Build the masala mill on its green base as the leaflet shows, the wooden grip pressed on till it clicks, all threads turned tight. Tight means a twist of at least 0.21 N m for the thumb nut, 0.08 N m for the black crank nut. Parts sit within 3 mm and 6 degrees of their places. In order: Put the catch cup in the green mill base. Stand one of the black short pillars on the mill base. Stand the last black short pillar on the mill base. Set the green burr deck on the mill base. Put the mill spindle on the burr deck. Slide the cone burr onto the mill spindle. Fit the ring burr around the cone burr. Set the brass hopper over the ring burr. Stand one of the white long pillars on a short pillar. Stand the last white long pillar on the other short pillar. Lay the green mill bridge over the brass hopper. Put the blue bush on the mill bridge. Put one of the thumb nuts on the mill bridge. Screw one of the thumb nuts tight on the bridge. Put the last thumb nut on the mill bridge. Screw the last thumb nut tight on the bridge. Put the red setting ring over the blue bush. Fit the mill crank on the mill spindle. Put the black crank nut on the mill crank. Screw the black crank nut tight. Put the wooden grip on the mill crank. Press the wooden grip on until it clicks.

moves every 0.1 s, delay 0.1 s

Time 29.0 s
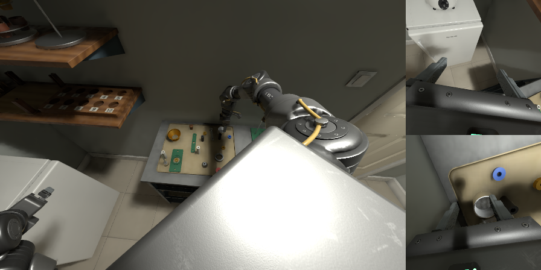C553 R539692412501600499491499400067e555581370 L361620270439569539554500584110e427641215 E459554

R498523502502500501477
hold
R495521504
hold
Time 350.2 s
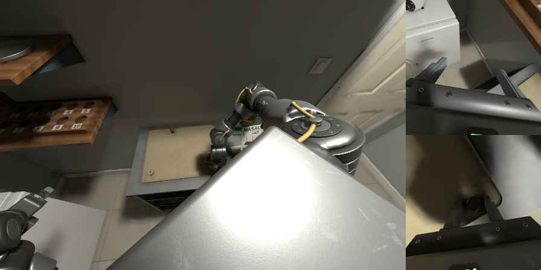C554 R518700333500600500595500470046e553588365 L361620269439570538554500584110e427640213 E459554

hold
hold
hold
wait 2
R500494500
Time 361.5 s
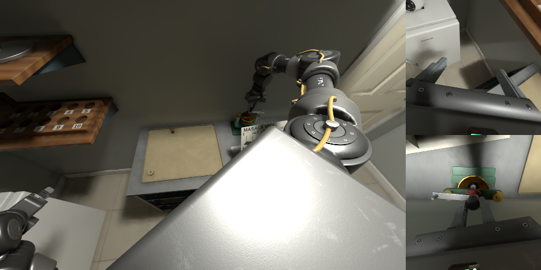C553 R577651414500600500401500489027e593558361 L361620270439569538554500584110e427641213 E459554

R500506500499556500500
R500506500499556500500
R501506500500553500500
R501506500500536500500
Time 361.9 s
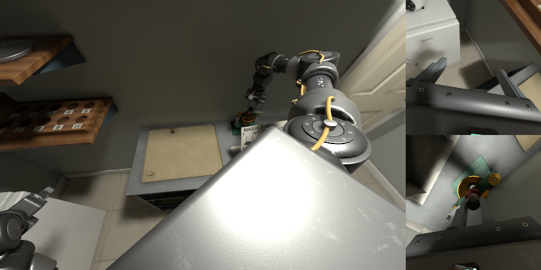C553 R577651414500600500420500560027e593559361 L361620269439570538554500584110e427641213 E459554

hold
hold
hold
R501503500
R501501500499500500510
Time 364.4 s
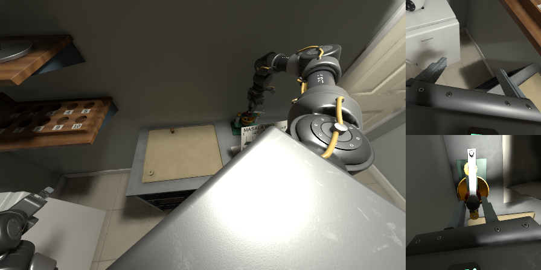C554 R576651413500600500539500408035e592554361 L361620269439570538554500584110e427641213 E459554

R500500499500444500500e499493501
R499499500500448500500
R500499500500466500500
R500500500500486500500
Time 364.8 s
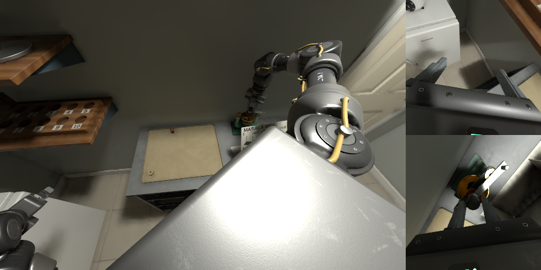C554 R576651413500600500588500452035e592552361 L361620269439570538554500584110e427641213 E459554

R500500500500497500500
R500500500500500500481
hold
R500500499
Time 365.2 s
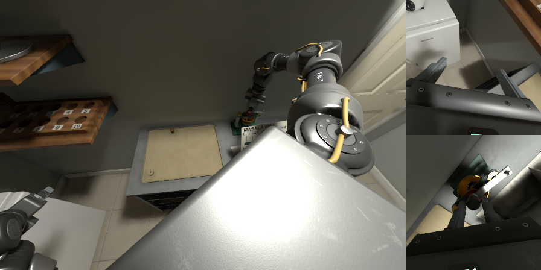C554 R576651413500600500589500454029e592552361 L360620269439570538554500584110e427641213 E459554

hold
hold
R500501500
R500503500500503500500
R500503500500521500500
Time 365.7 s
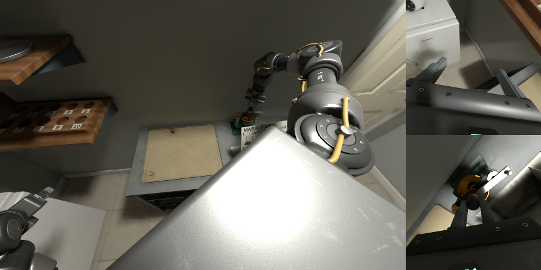C554 R576651413500600500589500454026e592552361 L361620269439570538554500584110e427641213 E459554

R500504500500541500500
R500504500500554500500
R501504500500557500500
R501505500500557500500
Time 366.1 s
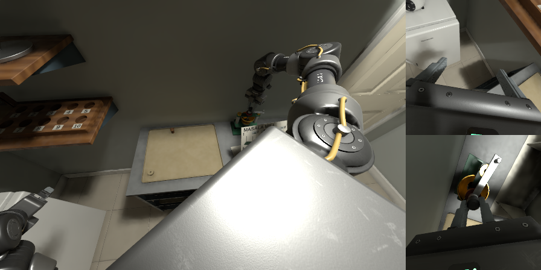C553 R576651414501600501552500415026e592554361 L361620269439569538554500584110e427641213 E459554

R501505500500557501500
R501505499500557500500
R501506500499557500500e498503500
R501506500499557500500e498502501 Le500500500
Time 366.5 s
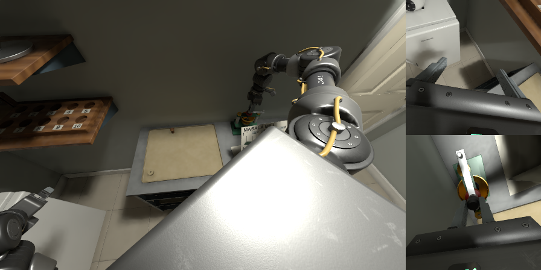C553 R576651414501600501478501402026e593556361 L361620269439570538554500584110e427641214 E459554

R501506500499557500500
R501506499499557500500
R501506499500557501500
R501506499500557501500
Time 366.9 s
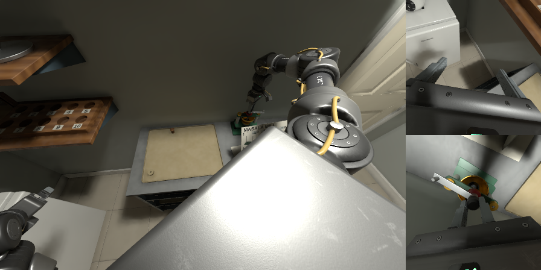C553 R576651414500600500417501445026e593557361 L361620270439569538554500584110e427641213 E459554

R500506499499557501500
R500506500499558500500
R500506499499557500500
R500506499499557501500e499502501
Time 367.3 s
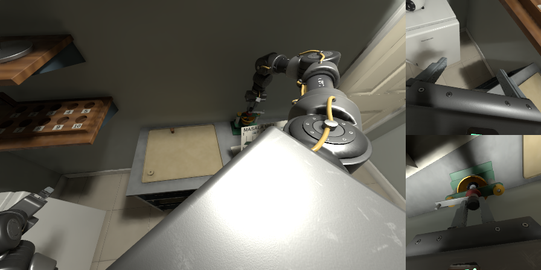C553 R576651414501600501402500519026e593559361 L361620269439569538554500584110e427641213 E459554

R501506499499554501500
R500506500499536501500
hold
hold
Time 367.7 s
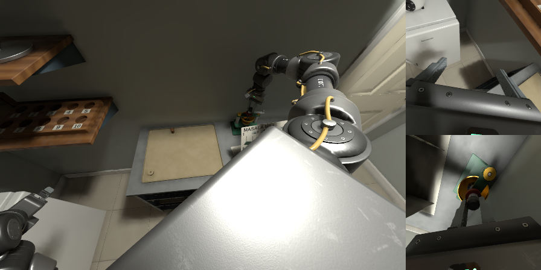C553 R576652414500600500429500571026e593559361 L361620270439569538554500584110e427641213 E459554

hold
R500503499
R500501499499500500510
R500500500499501500509
hold
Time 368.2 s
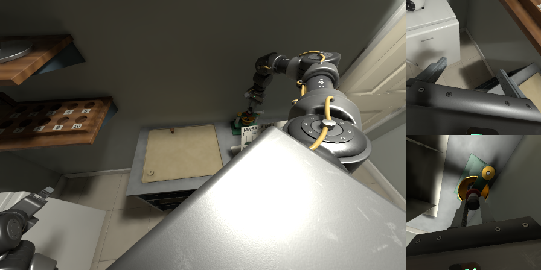C554 R576652413500600500430500571026e593559360 L360620269439570538554500584110e427641213 E459554

R500500499
R500500499500496500500
R500500499500478500500
R500500500500459500500
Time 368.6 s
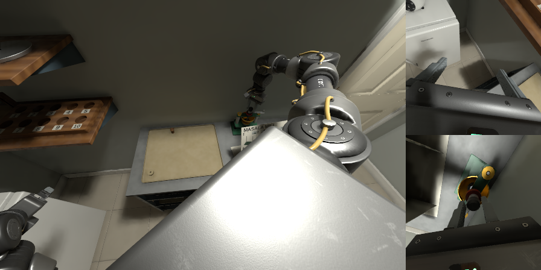C554 R576652413500600500427500568035e593559360 L361620269439570538554500584110e427641213 E459554

R500500500500447500500
R500500500500444500500
R500499500500444500500
R500499500500444500500
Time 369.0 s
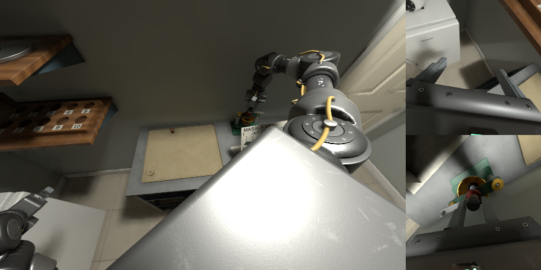C554 R576652413500600500400500505035e593558360 L361620269439570538554500584110e427641213 E459554

R500500500500444500500
R500500500500444500500e499494501
R500500499500443500500
R500500500500443500500
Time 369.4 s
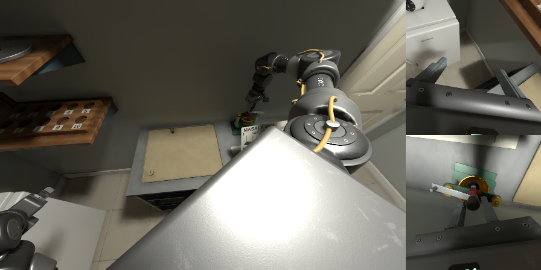C554 R576652413500600500424500435035e593556361 L360620269439570538554500584110e427641213 E459554

R501500499500444500500
R500500500500445500500
R500500500500444500500
R500500500500443500500
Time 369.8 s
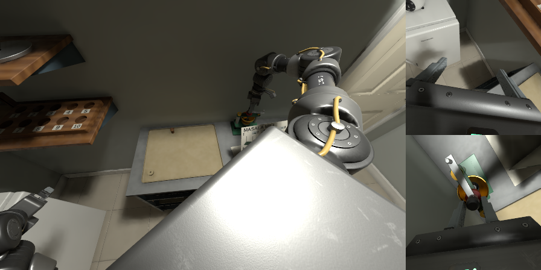C554 R577652413500600500491500400035e593555361 L361620269439570538554500584110e427641213 E459554

R500499500500443500500e499494502
R500500500500443500500
R499500500500444500500
R499500499500447500500
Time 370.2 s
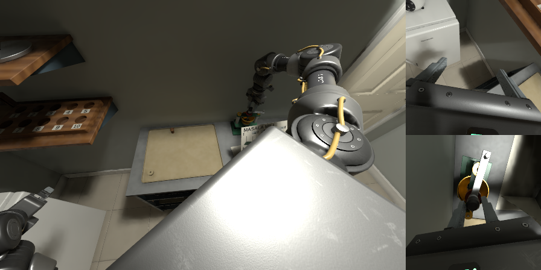C554 R576651413500600500563500422035e592554361 L361620269439570538554500584110e427641213 E459554

R500499500500465500500
hold
hold
R499500500500500500481
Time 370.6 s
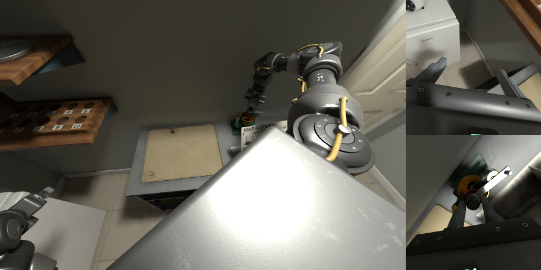C554 R577651413500600500589500454035e592553361 L361620269439570538554500584110e427641213 E459554

hold
hold
hold
hold
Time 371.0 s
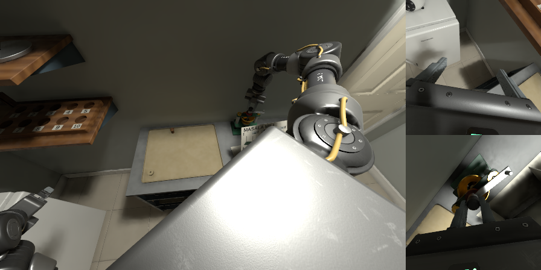C554 R576651413500600500589500454027e592553361 L361620269439570538554500584110e427641213 E459554

R500501499
R500503499500504500500
R500503500500521500500
R501504500500541500500
R501504500500553500500
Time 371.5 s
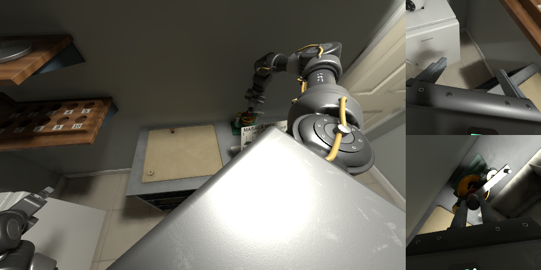C553 R576652414500600500579500439027e592554362 L361620269439569538554500584110e427641213 E459554

R501504500500556500500e500503501
R501505500500556500500e499501501
R501505500499556500500e498505500
R501505499499557500500e499505501
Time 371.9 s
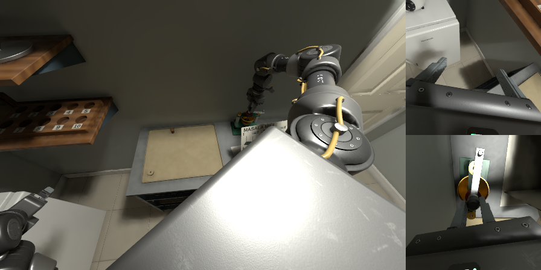C553 R576652414500600501516501401027e592555362 L361620269439569538554500584110e427641213 E459554

R501506500499557500500
R501506499499557500500
R501506499499557500500
R501506499499557500500
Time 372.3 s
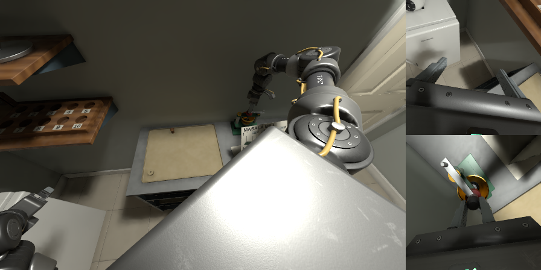C553 R576652414500600501443501418027e593556361 L361620270439569538554500584110e427641213 E459554

R501506499499557500500
R501506499499556500500
R501506499499556501500
R500506499499556501500
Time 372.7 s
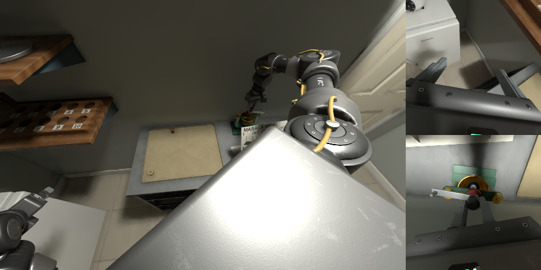C553 R576652414501600501402501480027e593558361 L361620269439570538554500584110e427641213 E459554

R500506499499557501500
R500506499499557501500e500502499
R500506499499553501500
R500506499499536501500
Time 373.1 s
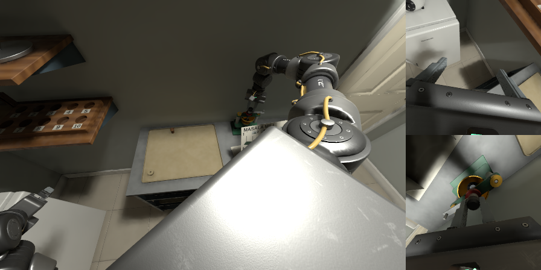C553 R576652414500600501415500553027e593559361 L361620270439569538554500584110e427641213 E459554

hold
hold
hold
R500503499
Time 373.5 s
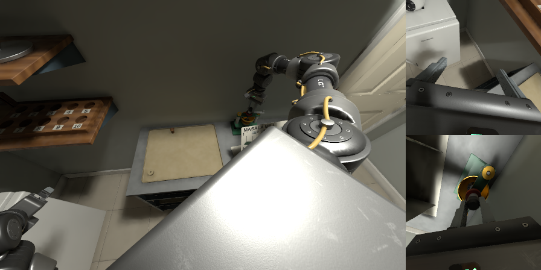C553 R577652414500600500429499571027e593559360 L361620269439569538554500584110e427641213 E459554

R500501499499500500510
R500500500499500500508
hold
hold
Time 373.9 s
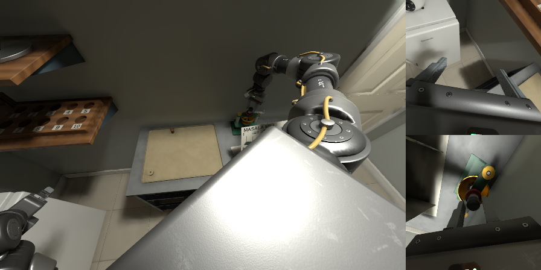C554 R576652413500600500429500571035e593559360 L360620269439570538554501584110e427641213 E459554

R500499499500497500500
R500499499500479500500
R500500499500459500500
R500500500500447500500
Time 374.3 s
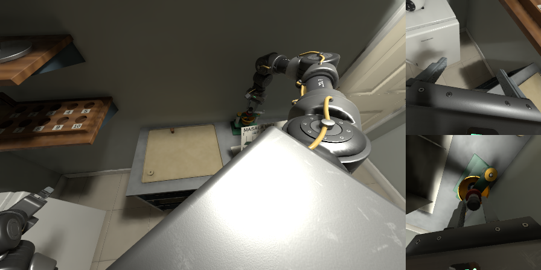C554 R576652413500600500413500550035e593559360 L361620269439570538554500584110e427641213 E459554

R500500500500445500500
R500500500500444500500
R500500500500444500500e499495500
R500500500500444500500
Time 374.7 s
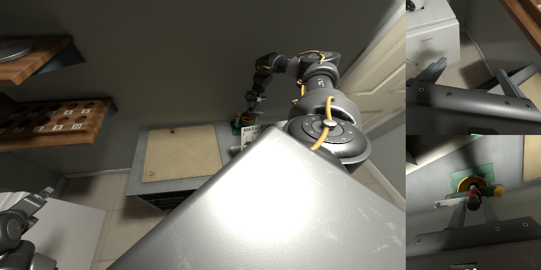C554 R576652413500600500403500476035e593558360 L361620269439570538554500584110e427641213 E459554

R500500500500444500500
R499500499500444500500
R500500500500444500500
R500500500500444500500
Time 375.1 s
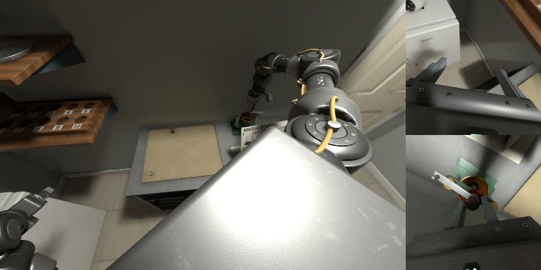C554 R576652413500600500446500416035e593557360 L361620269439570538554500584110e427641213 E459554

R500500500500443500500e498493502
R500500499500444500500
R500499500500444500500
R500500500500445500500
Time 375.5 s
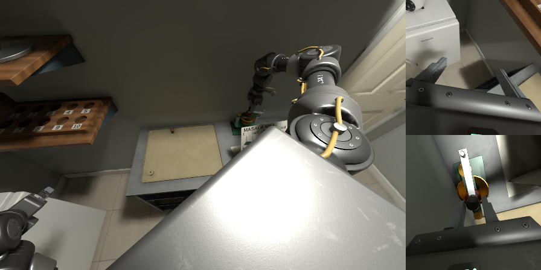C554 R577652413500600500520500402035e592555361 L361620269439570538554500584110e427641213 E459554

R500500500500444500500
R500500500500444500500
R500500500500447500500
R499500500500465500500
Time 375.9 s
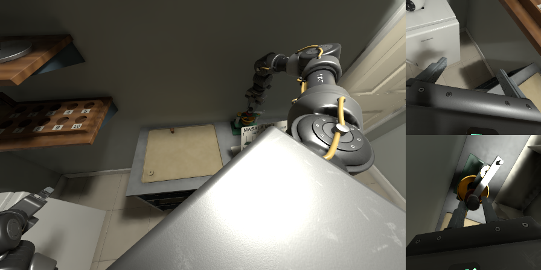C554 R576652413500600500582500443035e592554361 L360620269439570538554500584110e427641213 E459554

R500500499500485500500
hold
R500499500500500500480
hold
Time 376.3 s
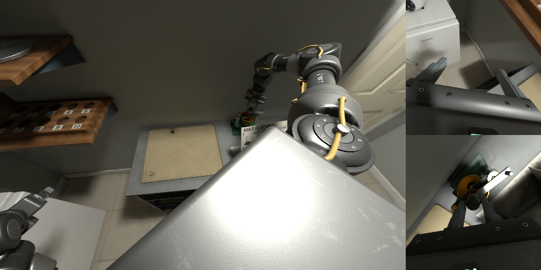C554 R576652413500600500589500454035e592554361 L361620269439570538554500584110e427641213 E459554

hold
hold
hold
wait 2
R500501500
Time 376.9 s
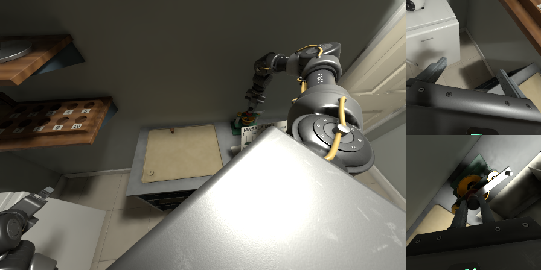C554 R576652413500600500589500454026e592554361 L361620269439570538554500584110e427641213 E459554

R500503500501504500500
R500503500501522500500
R500504500500541500500
R500504500500553500500
R501505500500556500500e500502500
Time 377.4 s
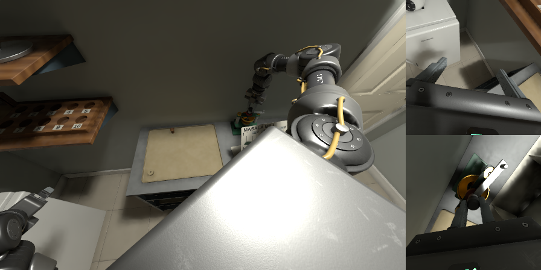C553 R576652414500600500567500426026e592555362 L361620269439569538554500584110e427641213 E459554

R501505500500556500500
R501505500500557500500
R501506500500557500500
R501506500499557500500
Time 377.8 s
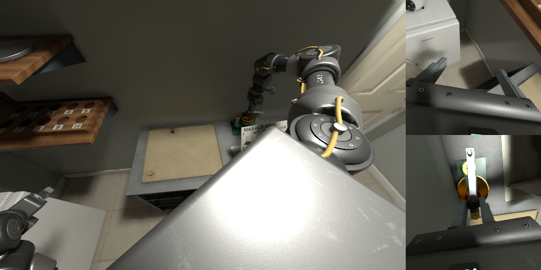C553 R576652414501600500497500400026e592556361 L361620269439570538554500584110e427641213 E459554

R501506500499557500500
R501506499500557500500
R501506499500557500500
R501506499499557501500
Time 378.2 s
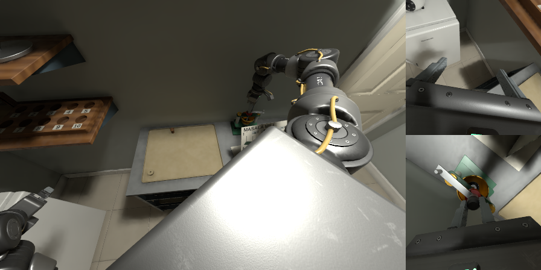C553 R576652414501600501428501430026e593558361 L361620269439570538554500584110e427641213 E459554

R501506499499557501500e499503501
R501506499499557500500
R501506499499557500500
R500506499499557500500
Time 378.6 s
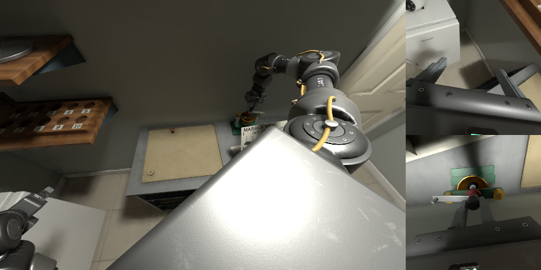C553 R576652414500600501400500500026e593559361 L361620270439569538554500584110e427641213 E459554

R501506499499557501500
R500506499499553501500
R500506499499536501500
R500506499499516500500
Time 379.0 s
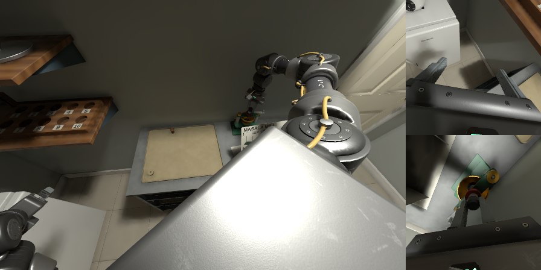C553 R576652414500600500425499566026e593560360 L361620269439569538554500584110e427641213 E459554

hold
hold
R500503499
R500501499499500500510
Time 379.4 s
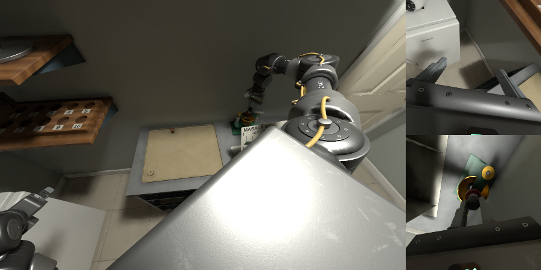C553 R576652414500600500430500571026e593560360 L361620269439569538554500584110e427641213 E459554

R500500499499500500508
hold
hold
R500500499500497500500
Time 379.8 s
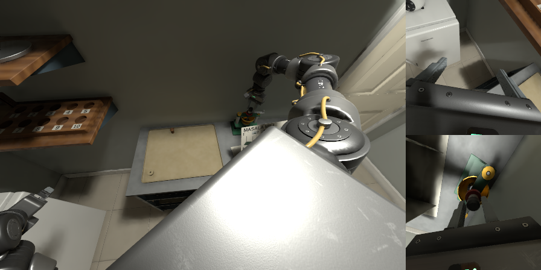C554 R576652413500600500430500571034e593560360 L361620269439570538554500584110e427641213 E459554

R501500500500479500500
R501500500500459500500e499495502
R500500500500447500500
R499500500500444500500
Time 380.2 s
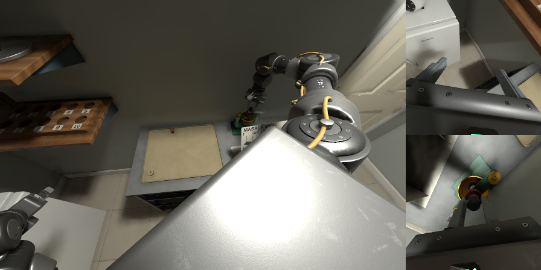C554 R576652413500600500406500533034e593559360 L360620269439570538554500584110e427641213 E459554

R500500500500444500500
R500499500500444500500
R500499500500444500500
R500500499500444500500
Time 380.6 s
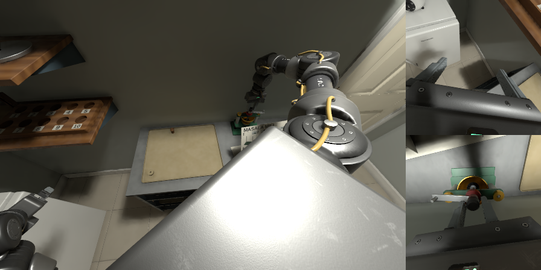C554 R576652413500600500409500458034e593558360 L361620269439570538554500584110e427641213 E459554

R500500500500445500500e499493501
R500500500500445500500
R500499500500444500500
R500500499500444500500
